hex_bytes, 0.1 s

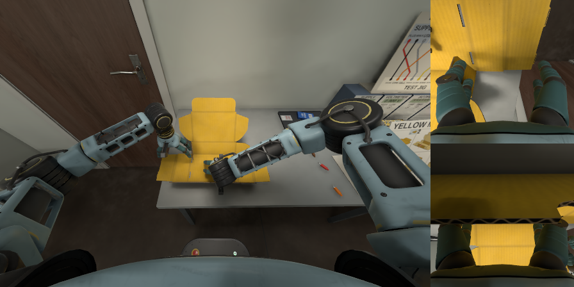R 22 560 310, 0 84 55, -100 0 1, 112, tips 19 -66 131, 19 67 131, -19 66 131, -19 -66 131. L -179 525 364, 0 100 7, -100 0 1, 112, tips 19 66 131, 19 -66 131, -19 -63 132, -19 66 131. Base. Head 0 52. Camera 1354, 0 79 62, 100 0 0

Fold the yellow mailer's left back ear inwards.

8008008008008008001678008008008008008008008008008008008007D3787828800800800000800800800800800800800800800800800800800800800800800
